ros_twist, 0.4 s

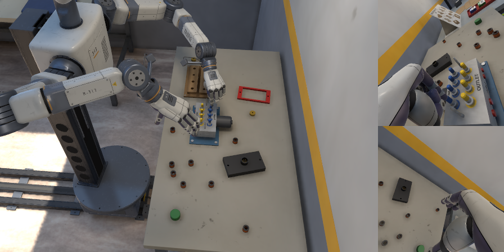R 484 -320 372, 0 0 -100, 100 0 0, 96, tips 15 -12 123, 21 106 124, 4 106 125, -13 107 122, -28 104 102. L 560 44 98, 13 -26 -96, -40 87 -29, 0, tips 21 -44 80, 17 -50 125, 6 -44 74, -10 -40 66, -22 -39 59. Base. Camera 628 -946 1144, -11 63 -77, 99 17 0

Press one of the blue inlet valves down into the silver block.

right_twist: {linear: {x: 0.000, y: 0.000, z: 0.000}, angular: {x: 0.00, y: 0.00, z: 0.00}}
right_gripper: {position: 0.096}
right_thumb: {thumb_x: 0.000, thumb_y: 0.000, thumb_z: 0.000}
right_index: {index_x: 0.000, index_y: 0.000, index_z: 0.000}
right_middle: {middle_x: 0.000, middle_y: 0.000, middle_z: 0.000}
right_ring: {ring_x: 0.000, ring_y: 0.000, ring_z: 0.000}
right_little: {little_x: 0.000, little_y: 0.000, little_z: 0.000}
left_twist: {linear: {x: -0.008, y: -0.001, z: 0.041}, angular: {x: 0.00, y: 0.00, z: 0.00}}
left_gripper: {position: 0.000}
left_thumb: {thumb_x: 0.000, thumb_y: 0.000, thumb_z: 0.000}
left_index: {index_x: 0.001, index_y: 0.004, index_z: 0.000}
left_middle: {middle_x: 0.000, middle_y: 0.000, middle_z: 0.000}
left_ring: {ring_x: 0.000, ring_y: 0.000, ring_z: 0.000}
left_little: {little_x: 0.000, little_y: 0.000, little_z: 0.000}
cmd_vel: {linear: {x: 0.000, y: 0.000}, angular: {z: 0.000}}
